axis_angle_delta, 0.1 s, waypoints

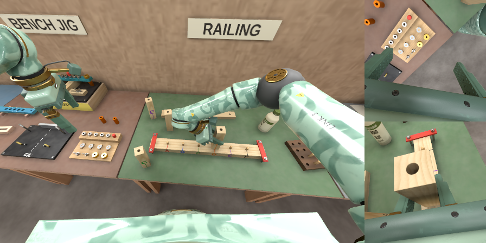R 407 -173 935, -8 -79 -60, -99 11 -1, 35. L 405 352 1106, -1 0 -100, -92 -40 1, 110. Base. Head -1 52. Camera 123 -1 1417, 62 -1 -78, -2 -100 0

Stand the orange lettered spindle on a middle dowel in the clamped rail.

right position: 0.0 -0.2 -1.4; rotation: 0.76 -0.40 0.52 0.5; gripper: 2.4
left position: 0.2 0.0 0.0; rotation: 0.13 0.99 -0.05 0.1
base: 0.0 0.0 0.0
